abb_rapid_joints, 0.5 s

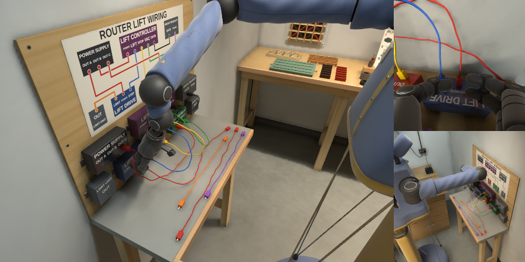R joints 89 3 -112 90 -73 -26 91, 796 121 124, 40 -10 -91, 7 99 -8, 24, tips 0 -24 159, 15 23 160, -15 22 160. Torso joints 868. Base. Camera 335 681 768, 33 -74 -58, -91 -40 0
MoveAbsJ [88.6,3.4,-112.4,90.2,-72.6,-25.7,90.9], vmax, fine, tool0;
g_MoveTo 24.0;
Set_thumb [0.0,-24.0,158.8];
Set_index [15.2,22.7,159.8];
Set_middle [-15.2,22.3,160.5];
Set_torso [867.7];
Set_base [0.0,0.0,0.0];

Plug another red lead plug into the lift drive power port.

MoveAbsJ [87.4,2.4,-113.8,86.3,-71.0,-27.0,87.7], vmax, fine, tool0;
g_MoveTo 24.3;
Set_thumb [0.0,-24.5,158.4];
Set_index [15.2,22.6,159.9];
Set_middle [-15.2,22.8,159.7];
Set_base [0.1,0.0,0.0];
